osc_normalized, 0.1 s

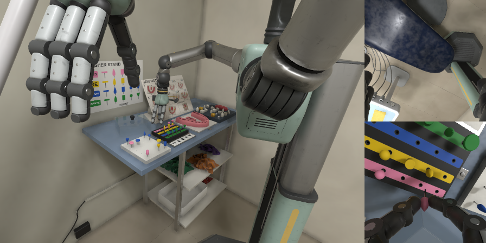R 512 -299 98, -2 11 -99, -7 99 11, 7, tips 0 -14 145, 23 86 141, 0 11 147, -23 91 139. L 319 459 458, 0 0 -100, 0 -100 0, 126, tips 0 76 145, 23 -74 147, 0 -74 147, -23 -74 147. Base. Camera 164 676 520, 21 -90 -39, -97 -25 7

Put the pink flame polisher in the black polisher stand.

[0.002, 0.002, -0.013, 0.000, 0.000, 0.000, 1.00, 0.000, 0.000, 0.000, 0.000, 0.000, 0.000, 0.000, 0.000, 0.000, 0.000, 0.000, 0.000, 0.001, 0.002, -0.001, 0.000, 0.000, 0.000, -1.00, 0.000, 0.000, 0.000, 0.000, 0.000, 0.000, 0.000, 0.000, 0.000, 0.000, 0.000, 0.000, 0.000, 0.000, 0.000]
